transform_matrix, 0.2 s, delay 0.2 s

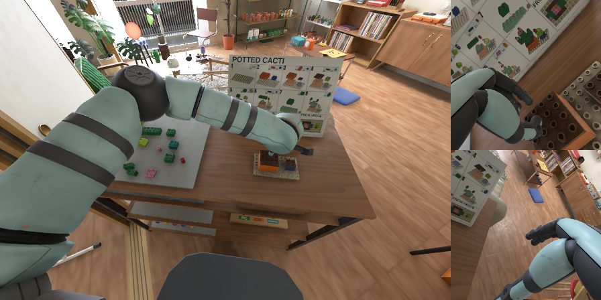R 448 -368 378, -8 3 -100, 90 -42 -8, 81, tips 13 -10 103, 18 89 104, 3 90 105. L 506 -96 74, 0 1 -100, -100 2 0, 10, tips 14 -24 100, 15 -57 104, 5 -37 77. Base. Head 7 43. Camera 147 8 501, 63 9 -78, 12 -99 -2
right matrix: 0.422 0.903 -0.076 0.448 0.906 -0.421 0.035 -0.368 -0.001 -0.084 -0.996 0.378; gripper: 0.081; thumb: 0.013 -0.010 0.103; index: 0.018 0.089 0.104; middle: 0.003 0.090 0.105
left matrix: -0.023 -1.000 0.002 0.506 -1.000 0.023 0.005 -0.096 -0.005 -0.002 -1.000 0.074; gripper: 0.010; thumb: 0.014 -0.024 0.100; index: 0.015 -0.057 0.104; middle: 0.005 -0.037 0.077
base: 0.000 0.000 0.000
head: 0.122 0.748

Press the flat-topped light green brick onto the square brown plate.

right matrix: 0.422 0.903 -0.077 0.448 0.906 -0.421 0.035 -0.368 -0.001 -0.084 -0.996 0.377
left matrix: -0.023 -1.000 0.002 0.506 -1.000 0.023 0.005 -0.097 -0.005 -0.001 -1.000 0.073; gripper: 0.081; thumb: 0.013 0.010 0.104; index: 0.020 -0.090 0.104; middle: 0.005 -0.089 0.106
head: 0.123 0.748
